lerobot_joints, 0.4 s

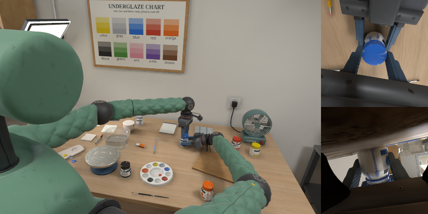R joints 67 20 -76 49 -38 60 -90, 1013 -2 778, 1 94 -35, -100 1 0, 52. L joints 82 11 -87 52 82 -85 126, 1013 -1 825, 0 0 -100, -100 10 0, 46. Torso joints 607. Base. Camera -60 -326 1501, 83 38 -40, 43 -90 2
{"right_j1.pos": 66.8, "right_j2.pos": 20.1, "right_j3.pos": -75.5, "right_j4.pos": 49.0, "right_j5.pos": -38.4, "right_j6.pos": 60.1, "right_j7.pos": -90.5, "right_grip.pos": 47, "left_j1.pos": 81.9, "left_j2.pos": 10.6, "left_j3.pos": -87.1, "left_j4.pos": 52.3, "left_j5.pos": 82.4, "left_j6.pos": -85.5, "left_j7.pos": 126.2, "left_grip.pos": 42, "t1.pos": 607.3, "forward.pos": 0.0, "left.pos": 0.0, "turn_left.pos": 0.0}

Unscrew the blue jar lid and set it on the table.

{"right_j1.pos": 66.8, "right_j2.pos": 20.1, "right_j3.pos": -75.4, "right_j4.pos": 49.0, "right_j5.pos": -38.4, "right_j6.pos": 60.0, "right_j7.pos": -90.5, "right_grip.pos": 38, "left_j1.pos": 81.8, "left_j2.pos": 10.6, "left_j3.pos": -86.1, "left_j4.pos": 52.5, "left_j5.pos": 81.7, "left_j6.pos": -86.2, "left_j7.pos": 145.1, "left_grip.pos": 33, "t1.pos": 607.6, "forward.pos": 0.1, "left.pos": -0.1, "turn_left.pos": 0.0}
